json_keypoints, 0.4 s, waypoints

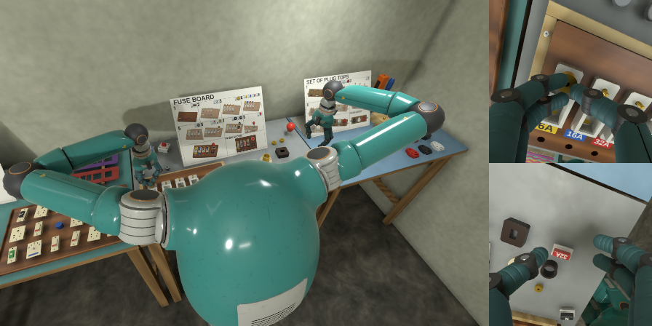R 304 -446 172, 1 0 -100, -93 -38 -1, 47, tips 0 -33 145, 12 32 147, -12 32 147. L 369 238 79, 0 0 -100, 31 -95 0, 0, tips 0 8 144, 12 -11 145, -12 -9 145. Base. Camera -331 162 856, 63 -28 -72, -35 -93 6
{"right": {"points": [303.3, -445.5, 292.0, 335.3, -433.3, 172.2, 273.1, -458.9, 171.8], "thumb": [0.0, -32.6, 144.9], "index": [11.5, 31.7, 146.5], "middle": [-11.5, 32.0, 146.7]}, "left": {"points": [368.5, 237.6, 198.7, 372.0, 228.1, 78.7, 365.5, 247.5, 78.7], "thumb": [0.0, 7.8, 143.6], "index": [11.5, -10.9, 145.5], "middle": [-11.5, -8.7, 145.3]}, "base": [0.0, 0.0, 0.000]}

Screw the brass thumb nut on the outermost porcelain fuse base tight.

{"right": {"points": [303.1, -445.5, 292.1, 335.3, -433.2, 172.3, 272.8, -458.8, 171.9], "thumb": [0.0, -32.5, 145.1], "index": [11.5, 31.5, 146.6], "middle": [-11.5, 32.4, 146.8]}, "left": {"points": [371.0, 240.3, 199.2, 381.8, 236.4, 79.3, 361.4, 243.6, 79.2], "thumb": [0.0, 11.3, 145.3], "index": [11.5, -10.0, 147.0], "middle": [-11.5, -9.8, 146.8]}}
